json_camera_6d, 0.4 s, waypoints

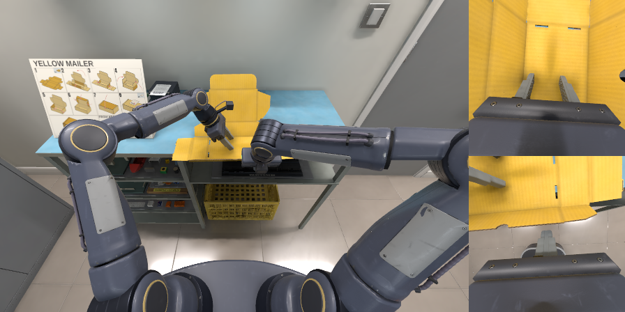R 77 37 625, -1 35 94, 100 -1 1, 0. L -16 -57 736, 51 56 65, 0 76 -65, 49. Base. Head 0 49. Camera 535, 0 -66 -75
{"right": {"position": [0.077, 0.037, 0.625], "rotation": [-0.017, -0.938, 0.347, 1.000, -0.014, 0.011], "gripper": 0.000}, "left": {"position": [-0.016, -0.057, 0.736], "rotation": [0.861, -0.333, -0.386, 0.000, 0.758, -0.653], "gripper": 0.049}, "base": [0.000, 0.000, 0.000], "head": [-0.002, 0.849]}

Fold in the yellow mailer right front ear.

{"right": {"position": [0.144, 0.049, 0.631], "rotation": [-0.016, -0.933, 0.360, 1.000, -0.012, 0.013], "gripper": 0.000}, "left": {"position": [-0.016, -0.052, 0.740], "rotation": [0.865, -0.329, -0.380, 0.000, 0.756, -0.654], "gripper": 0.050}, "base": [0.000, 0.000, 0.000], "head": [-0.003, 0.850]}
